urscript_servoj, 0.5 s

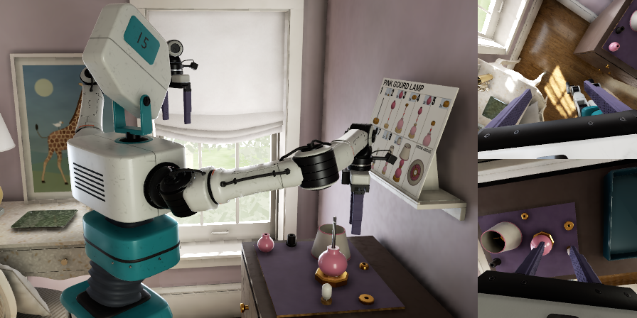R joints 119 58 -115 78 -75 93 -109, 502 -429 1067, 0 0 -100, -81 -58 0, 62. L joints -27 142 50 73 132 -108 25, 438 313 1296, 0 0 -100, 0 -100 0, 128. Torso joints 402. Base. Camera -514 -1009 1544, 67 70 -25, 72 -70 0
servoj([2.0758, 1.0148, -2.0154, 1.3536, -1.3171, 1.6243, -1.9073]) # right
rq_move(132) # right
servoj([-0.4744, 2.4827, 0.8662, 1.2804, 2.3114, -1.8923, 0.4369]) # left
rq_move(0) # left
set_torso([0.402])
set_base([0.000, 0.000, 0.0000])

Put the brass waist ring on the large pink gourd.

servoj([2.0160, 1.0833, -2.1059, 1.3780, -1.3479, 1.4802, -1.6196]) # right
set_base([0.000, 0.000, 0.0002])
